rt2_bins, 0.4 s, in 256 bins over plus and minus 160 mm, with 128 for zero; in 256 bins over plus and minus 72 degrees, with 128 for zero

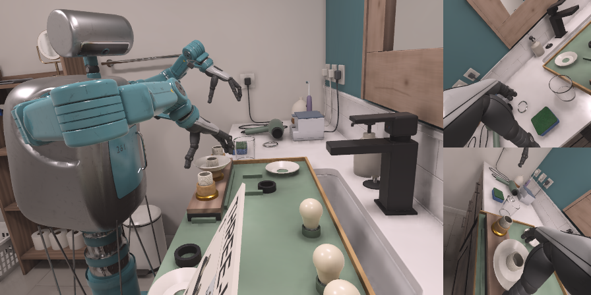R 414 -63 108, 0 0 -100, 69 72 0, 96, tips 15 -23 116, 21 121 114, 4 122 115. L 428 333 227, 0 0 -100, -100 0 0, 96, tips 15 12 123, 21 -106 124, 4 -106 125. Base. Camera 567 -836 368, -14 95 -28, 99 11 -9

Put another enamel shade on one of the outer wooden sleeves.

0 129 129 153 128 128 126 0 128 127 128 128 127 129 128 127 129 128 128 128 128 128 128 0 128 128 128 128 128 128 128 128 128 128 128 128
